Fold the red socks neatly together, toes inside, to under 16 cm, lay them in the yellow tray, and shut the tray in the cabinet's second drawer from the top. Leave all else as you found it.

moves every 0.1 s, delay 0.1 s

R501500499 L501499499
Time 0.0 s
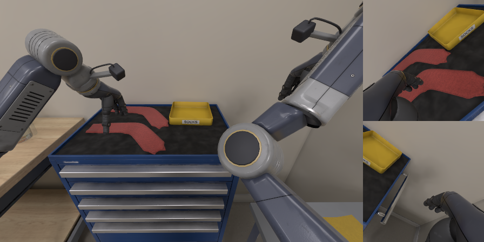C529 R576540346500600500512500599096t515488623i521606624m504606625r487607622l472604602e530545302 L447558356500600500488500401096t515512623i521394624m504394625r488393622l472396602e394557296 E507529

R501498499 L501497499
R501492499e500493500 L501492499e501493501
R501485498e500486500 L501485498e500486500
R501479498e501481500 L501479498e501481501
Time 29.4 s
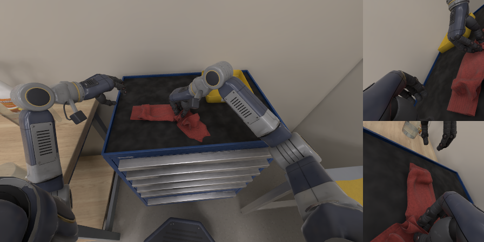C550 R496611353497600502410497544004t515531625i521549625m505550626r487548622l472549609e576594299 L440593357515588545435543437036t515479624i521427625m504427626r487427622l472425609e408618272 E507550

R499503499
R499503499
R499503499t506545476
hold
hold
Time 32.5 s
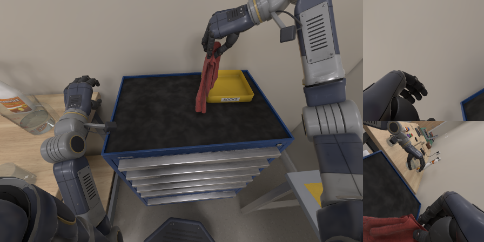C550 R522555365480590539402483491003t518533624i522552626m502550626r487547622l472548609e584567304 L424586355488557581508582443042t515482624i521424625m504425626r487424622l472422609e446635248 E507550

hold
hold
hold
hold
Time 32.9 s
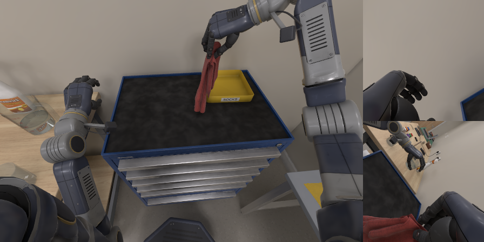C550 R522555365481590539402483491003t518533624i522552626m502550626r487547622l472548609e584567304 L424586355488557581508582443042t515482624i521424625m504425626r487424622l472422609e446635248 E507550

hold
hold
R488509498
R476519497499501500500e494512501
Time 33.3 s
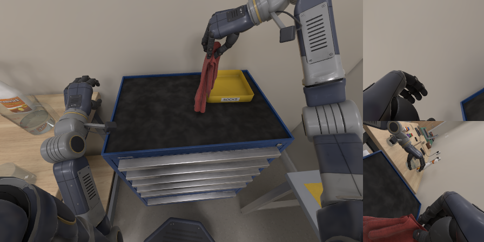C550 R522555365481590538402483491003t518533624i522552626m502550626r487547622l472548609e584567304 L424586355488557581508582443042t515482624i521424625m504425626r487424622l472422609e446635248 E507550

R470522496498501500500e491513502
R470522496498501500500e490513502
R471523496498501500500
R472522496498501500500
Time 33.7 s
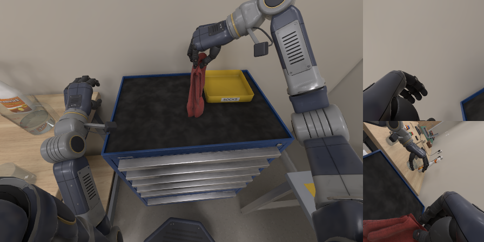C550 R511565364481591536402483493003t518533624i522552626m502550626r487547622l472548609e580572305 L424586355489557581508582443042t515482624i521424625m504425626r487424622l472422609e446635248 E507550

R472522496498501501500
R472522496498501500500
R472522496498501500500
R472522496498501500500
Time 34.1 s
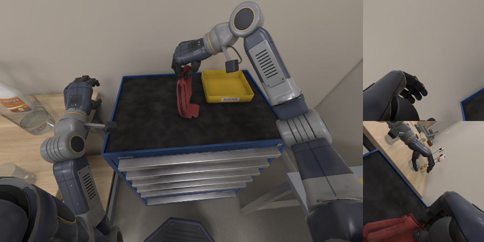C550 R498575362482592534402483495003t518533624i522552626m502550626r487547622l472548609e575577306 L424586355488557581508582443042t515482624i521424625m504425626r487424622l472422609e446635248 E507550

R472522496498501500500
R474520496498501500500
R484512497
hold
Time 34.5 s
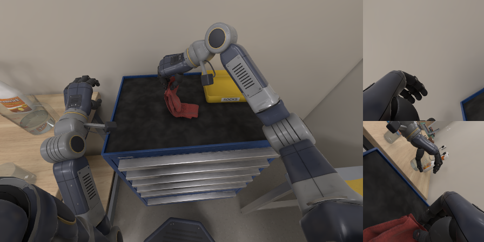C550 R486585361483594530402483497003t518533624i522552626m502550626r487547622l472548609e568582307 L424586355488557581508582443042t515482624i521424625m504425626r487424622l472422609e446635248 E507550

hold
R501499499500500501500
Re502498500
hold
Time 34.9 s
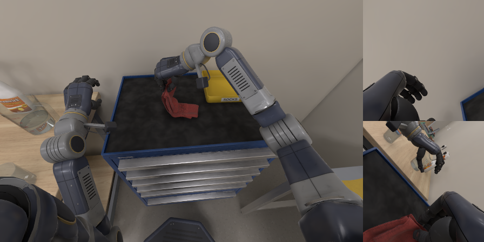C550 R484586361482594530402482497003t518533624i522552626m502550626r487547622l472548609e567583307 L424586355489557581508582443042t515482624i521424625m504425626r487424622l472422609e446635248 E507550

hold
hold
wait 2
R503500498500501501500
R515504497497502506500
